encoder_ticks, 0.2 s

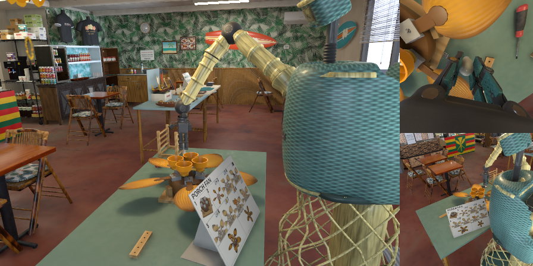R joints 139 32 -4 108 -42 -32 7, 667 -466 956, 0 0 -100, 9 -100 0, 24. Torso joints 724. Base. Camera 462 1130 1491, 6 -96 -27, -100 -6 -2
3627,2407,2002,3275,1576,1687,2123,24,724,0,0,2048

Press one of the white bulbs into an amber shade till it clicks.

3647,2363,2033,3300,1602,1674,2158,0,724,0,0,2048
